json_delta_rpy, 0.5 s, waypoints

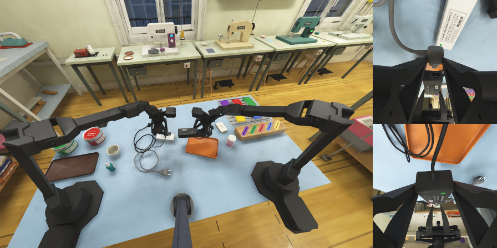R 334 -100 108, 4 62 -78, -100 7 1, 48. L 346 55 118, -3 -36 -93, 100 -7 -1, 25. Camera -83 -9 665, 65 -7 -76, -11 -99 0

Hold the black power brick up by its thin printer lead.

{"right": {"rotation": {"roll": 0.0, "pitch": -0.1, "yaw": 0.0}, "grip": 0.66}, "left": {"position": {"x": 0.6, "y": -1.2, "z": 0.1}, "rotation": {"roll": -0.2, "pitch": -0.2, "yaw": 0.2}, "grip": 0.31}}
